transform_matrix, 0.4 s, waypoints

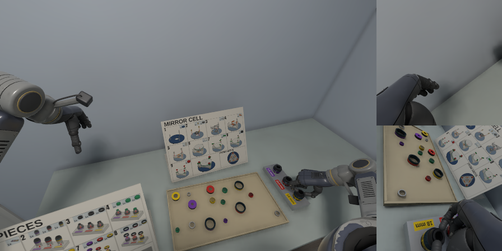R 356 -567 58, 0 0 -100, 68 74 0, 10, tips 18 29 107, 18 63 108, 6 44 63, -10 42 56, -22 42 52. L 568 209 365, 0 0 -100, -100 0 0, 96, tips 15 12 123, 21 -106 124, 4 -106 125, -13 -107 122, -28 -104 102. Base. Camera 117 -22 717, 76 -19 -63, -24 -97 0
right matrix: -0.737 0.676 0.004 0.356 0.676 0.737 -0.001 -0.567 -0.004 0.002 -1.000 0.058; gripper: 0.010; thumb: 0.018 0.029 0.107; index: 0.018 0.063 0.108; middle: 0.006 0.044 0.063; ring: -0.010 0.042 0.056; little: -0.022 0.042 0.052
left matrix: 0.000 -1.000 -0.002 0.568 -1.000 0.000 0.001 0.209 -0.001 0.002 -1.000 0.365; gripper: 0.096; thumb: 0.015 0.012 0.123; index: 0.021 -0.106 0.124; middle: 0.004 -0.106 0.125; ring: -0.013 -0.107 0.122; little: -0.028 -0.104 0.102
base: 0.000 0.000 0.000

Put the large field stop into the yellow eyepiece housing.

right gripper: 0.016; thumb: 0.018 0.024 0.108; index: 0.018 0.068 0.108; middle: 0.006 0.045 0.063; ring: -0.011 0.042 0.057; little: -0.021 0.041 0.053
left matrix: 0.000 -1.000 -0.001 0.568 -1.000 0.000 0.000 0.209 0.000 0.001 -1.000 0.364
